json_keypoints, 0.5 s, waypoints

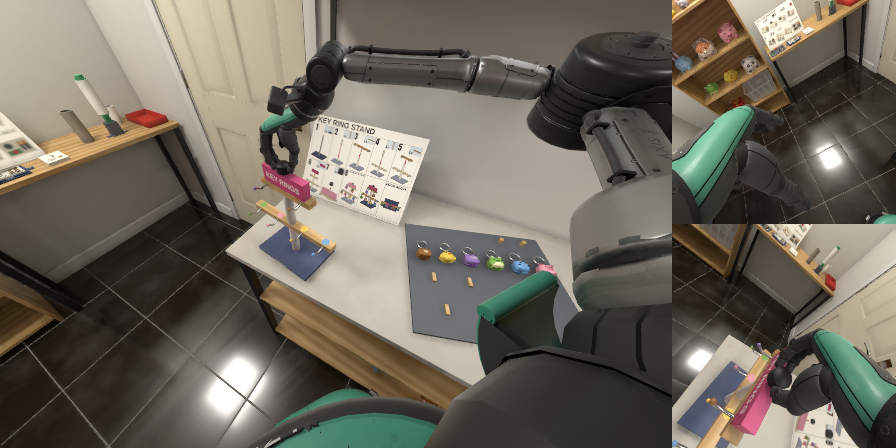R 549 -120 1111, 1 2 -100, 82 58 2, 24, tips 15 27 124, 24 66 125, 6 67 125, -9 41 57, -22 41 52. L 253 463 1276, 11 -17 -98, -82 -57 1, 96, tips 15 12 123, 21 -106 124, 4 -106 125, -13 -107 122, -28 -104 102. Base. Head -25 43. Camera 98 -35 1379, 63 -31 -71, -42 -91 2
{"right": {"points": [547.1, -122.9, 1230.6, 530.7, -133.2, 1110.2, 566.7, -107.8, 1111.2], "thumb": [14.6, 27.3, 123.9], "index": [24.0, 66.2, 125.0], "middle": [5.9, 66.6, 125.0], "ring": [-9.5, 40.7, 57.4], "little": [-21.5, 40.8, 52.2]}, "left": {"points": [239.8, 482.8, 1393.9, 205.2, 429.4, 1276.7, 300.5, 495.6, 1275.9], "thumb": [15.0, 12.0, 123.1], "index": [21.1, -105.7, 124.2], "middle": [4.0, -106.2, 125.3], "ring": [-12.6, -106.9, 121.5], "little": [-28.1, -104.4, 102.2]}, "base": [0.0, 0.0, 0.000], "head": [-0.435, 0.748]}

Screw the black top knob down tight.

{"right": {"points": [546.5, -120.6, 1230.6, 535.4, -114.7, 1110.3, 562.9, -125.5, 1110.9], "thumb": [16.4, 39.4, 120.8], "index": [22.9, 60.6, 123.5], "middle": [6.4, 60.1, 123.0], "ring": [-10.1, 43.3, 55.7], "little": [-21.5, 41.7, 51.3]}, "left": {"points": [239.5, 483.1, 1393.8, 204.9, 429.7, 1276.6, 300.2, 495.9, 1275.8]}, "base": [-0.1, 0.0, 0.000], "head": [-0.436, 0.745]}
